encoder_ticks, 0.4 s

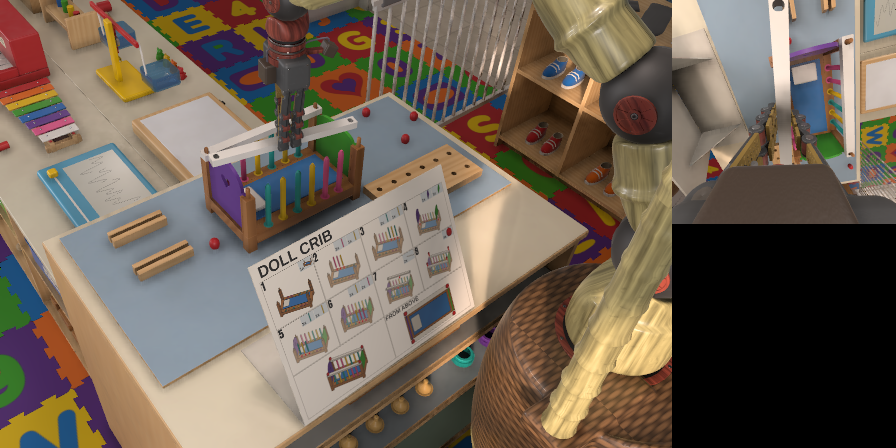R joints -19 24 22 75 1 58 -66, 660 223 266, 1 1 -100, 100 -9 1, 21. Torso joints 231. Base. Camera -225 736 1037, 58 -42 -70, -55 -84 5
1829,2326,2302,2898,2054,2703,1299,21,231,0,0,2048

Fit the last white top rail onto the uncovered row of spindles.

1873,2325,2324,2921,2052,2661,1144,0,231,0,0,2048
